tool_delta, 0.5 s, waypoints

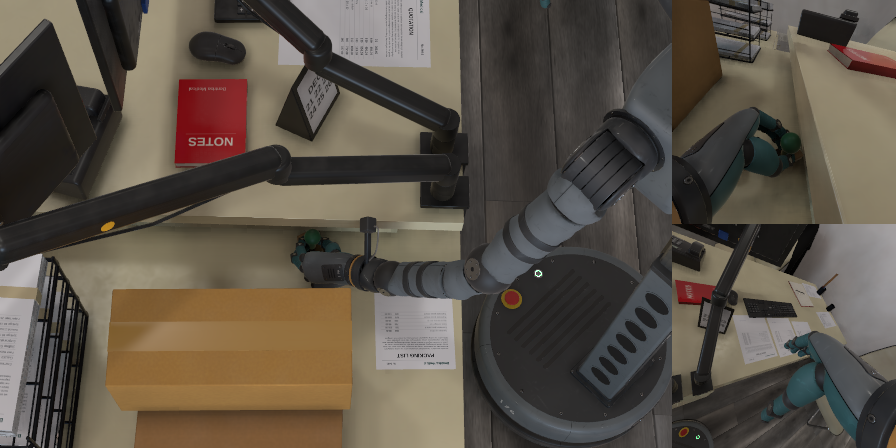R 299 1446 1066, 0 100 0, -69 0 73, 96, tips 15 -12 123, 21 106 124, 4 106 125, -13 107 122, -28 104 102. L -26 1966 835, -20 68 71, 96 0 27, 10, tips 15 -33 125, 24 -58 125, 6 -59 125, -10 -41 59, -21 -40 54. Camera 2008, 1 91 41, 100 -1 0

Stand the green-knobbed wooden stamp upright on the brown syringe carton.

R500500500500500500500 L485508454494493506490t500491498i499503499m500504498r500499499l500500500
